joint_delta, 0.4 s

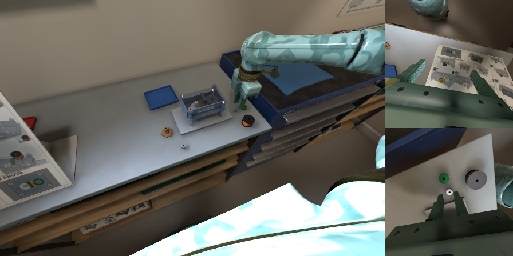R joints 105 63 -106 105 116 -93 -13, 483 -341 867, 0 0 -100, -99 13 0, 25. L joints 146 69 -108 115 164 -132 95, 402 337 1106, 0 -1 -100, 1 100 -1, 110. Torso joints 256. Base. Head -21 55. Camera 168 -26 1279, 53 -20 -82, -36 -93 0

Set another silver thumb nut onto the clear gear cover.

R476499511499479512406500 B500500500
